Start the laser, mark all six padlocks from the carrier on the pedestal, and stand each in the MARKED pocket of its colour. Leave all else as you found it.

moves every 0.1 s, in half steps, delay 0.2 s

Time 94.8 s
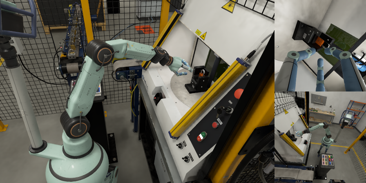C540 R590657491585551517550414510029t500477646i519511646m480512647e467604437

R568502514
R556506511
R541508510
R532506506
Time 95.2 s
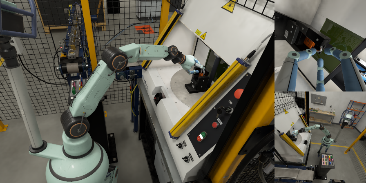C540 R606657495584551517550414510029t500478646i519511646m480512647e480615441

R527504504
R521504505
R511502503
hold
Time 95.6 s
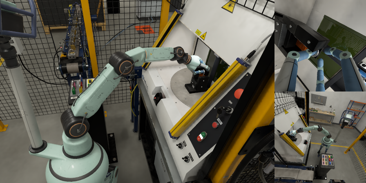C540 R613658496585550517549414510029t500478646i519511646m480512647e485621443

hold
hold
R500498500t500511500i491495500m509494500
R500496500t500503499i496498498m505497498
R500494500t500507497i490495495m510494495
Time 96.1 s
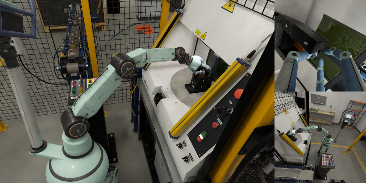C540 R614658496585550517549413510028t500478646i519511646m481512647e486621443

R500490500t500503497i497499497m504498497
R500488500t500507498i495497498m506497498
R500486500t500506498i496498499m504498499
R498486501t500506498m504498499
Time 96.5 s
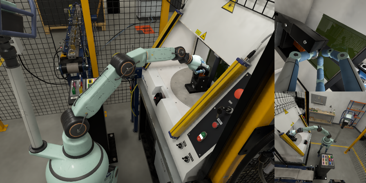C540 R614657496585550517549414510012t500482645i511506643m489506643e485621443

R497486499t500503499i500500501m499500501
R495488498t500503499i500500501m500499500
R493490499t500504499i498499500m502499499
R495494498t500505498i496498498m504498498
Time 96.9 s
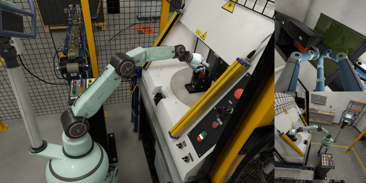C540 R614654496585550517549413510006t500486645i508505643m492505643e485620442

Rt500506498i495497498m504498498
R500500500t500506498i495497498m505497498
Rt500506498i494497497m506497497
Rt500506497i493496496m508497496
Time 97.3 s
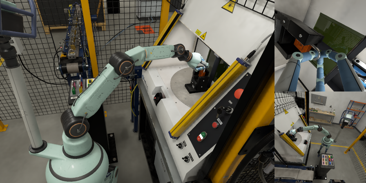C540 R613653496585550517549413510001t500489644i507503643m494503642e484619442

Rt500504499i491496495m509496495
Rt500506500
hold
hold
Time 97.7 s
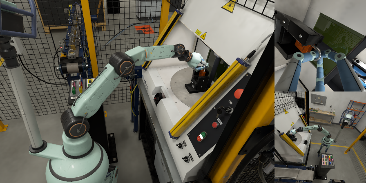C540 R613653496585550517549413510000t500491644i506502642m494502642e484619442

hold
hold
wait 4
R495498498
R485498497
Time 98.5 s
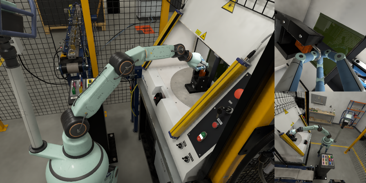C540 R613653496585550517549413510000t500491646i506503643m494502643e484619442

R470498495
R455498492
R435498489
R420498486499500503500
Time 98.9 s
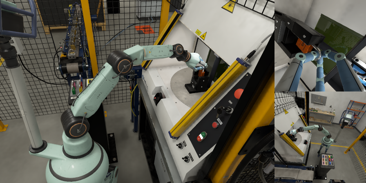C540 R608653495585550517549413510000t500491646i506503643m494502643e478613441

R408496488498500505500
R398498491499502507500
R396500496498502510500
R394500501498500513500
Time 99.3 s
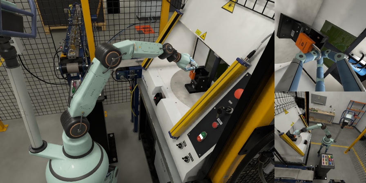C540 R590652492584551517550414511000t500491646i506503643m494502643e463601436

R395502508497500515500
R393502511496500518500t500506497
R394502513494500519500
R395502515495500521500
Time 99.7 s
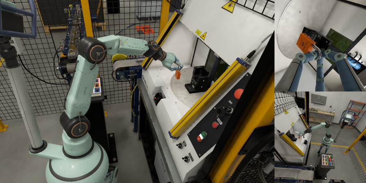C540 R566653493579559517557419512000t500491646i506503643m494502643e448593431

R396502517495500521500
R392502518495502521500
R393504520494502523500
R394506522494500523500
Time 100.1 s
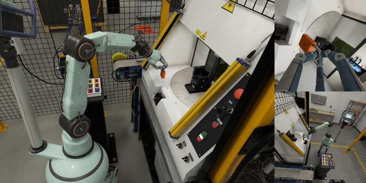C540 R543654496571569514568428514000t500491646i506502643m494502643e439590426

R397508523492500524500
R398510525492500527500
R397512532490500528500
R401512534490500528500
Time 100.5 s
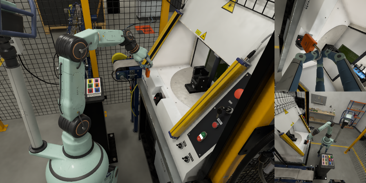C540 R519656500559580510579440517000t500491646i506502643m494502643e434589423

R401516536487502532500
R403520540486502534500
R406522545486500534500
R409524546486500534500
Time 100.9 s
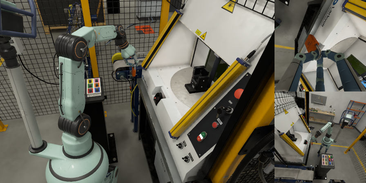C540 R497659507541591502589460520000t500491646i506502643m494502643e435590429

R408526549485500535500
R409526550484500533500
R407528551485500531500
R406528549487500527500
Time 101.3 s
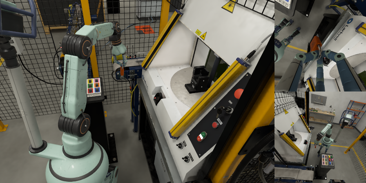C540 R477665516518598492596484523000t500491646i506503643m494502643e438596441

R406528549492500523500
R406530549494502519500
R408534549494500514500
R412540547496500509500m508496495
